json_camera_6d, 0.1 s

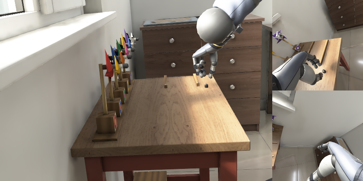R 373 -518 1525, 8 95 29, -76 -13 64, 96, tips 15 -12 123, 21 106 124, 4 106 125, -13 107 122, -28 104 102. L 277 -64 1313, 8 95 29, 65 17 -74, 21, tips 15 -29 124, 24 -65 125, 6 -64 125, -10 -40 66, -21 -39 59. Base. Camera 393, -8 -95 -29
{"right": {"position": [0.373, -0.518, 1.525], "rotation": [-0.648, 0.271, -0.712, -0.757, -0.125, 0.641], "gripper": 0.096, "thumb": [0.015, -0.012, 0.123], "index": [0.021, 0.106, 0.124], "middle": [0.004, 0.106, 0.125], "ring": [-0.013, 0.107, 0.122], "little": [-0.028, 0.104, 0.102]}, "left": {"position": [0.277, -0.064, 1.313], "rotation": [0.756, -0.249, 0.606, 0.650, 0.170, -0.741], "gripper": 0.021, "thumb": [0.015, -0.029, 0.124], "index": [0.024, -0.065, 0.125], "middle": [0.006, -0.064, 0.125], "ring": [-0.010, -0.040, 0.066], "little": [-0.021, -0.039, 0.059]}, "base": [0.000, 0.000, 0.000]}

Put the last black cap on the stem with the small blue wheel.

{"right": {"position": [0.374, -0.518, 1.525], "rotation": [-0.648, 0.271, -0.712, -0.757, -0.125, 0.641], "gripper": 0.096, "thumb": [0.015, -0.012, 0.123], "index": [0.021, 0.106, 0.124], "middle": [0.004, 0.106, 0.125], "ring": [-0.013, 0.107, 0.122], "little": [-0.028, 0.104, 0.102]}, "left": {"position": [0.276, -0.064, 1.312], "rotation": [0.757, -0.249, 0.604, 0.648, 0.169, -0.742], "gripper": 0.020, "thumb": [0.015, -0.029, 0.124], "index": [0.024, -0.065, 0.125], "middle": [0.006, -0.064, 0.125], "ring": [-0.010, -0.041, 0.067], "little": [-0.021, -0.039, 0.059]}, "base": [0.000, 0.000, 0.000]}
